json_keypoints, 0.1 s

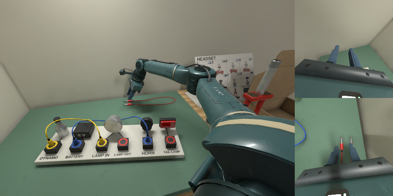R 636 -420 70, 36 22 -91, 85 -47 23, 31. L 484 139 298, 76 48 -43, 53 -85 0, 31. Base. Head -43 32. Camera 95 -61 453, 62 -58 -53, -68 -73 0
{"right": {"points": [592.2, -446.7, 178.5, 613.7, -408.2, 64.0, 657.7, -432.3, 75.7]}, "left": {"points": [392.5, 81.3, 349.9, 497.8, 117.0, 297.8, 470.3, 160.6, 297.6]}, "base": [0.0, 0.0, 0.000], "head": [-0.749, 0.558]}

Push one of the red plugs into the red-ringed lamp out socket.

{"right": {"points": [595.9, -461.8, 172.3, 614.4, -406.2, 64.4, 656.3, -435.8, 68.6]}, "left": {"points": [392.7, 81.5, 349.5, 497.9, 117.2, 297.5, 470.5, 160.7, 297.3]}}
